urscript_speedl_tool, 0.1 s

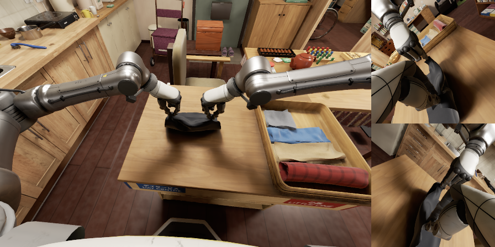R 98 451 405, 2 100 10, -99 1 13, 0, tips 17 39 134, 19 51 134, 7 49 68, -11 47 60. L -59 452 422, 0 99 10, -100 0 0, 0, tips 18 -45 135, 18 -61 135, 7 -49 68, -11 -47 61. Base. Camera 573, 0 78 63, 100 0 0

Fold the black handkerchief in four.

speedl(in_tool([0.004, -0.015, 0.065, 0.14, 0.17, -0.02]), a=5) # right
rq_move(255) # right
set_thumb([0.000, 0.000, 0.000]) # right
set_index([0.000, 0.000, 0.000]) # right
set_middle([0.000, 0.000, 0.000]) # right
set_ring([0.000, 0.000, 0.000]) # right
speedl(in_tool([0.006, -0.014, 0.064, -0.16, 0.21, 0.02]), a=5) # left
rq_move(255) # left
set_thumb([0.000, 0.000, 0.000]) # left
set_index([0.000, 0.000, 0.000]) # left
set_middle([0.000, 0.000, 0.000]) # left
set_ring([0.000, 0.000, 0.000]) # left
set_base([0.000, 0.000, 0.00])
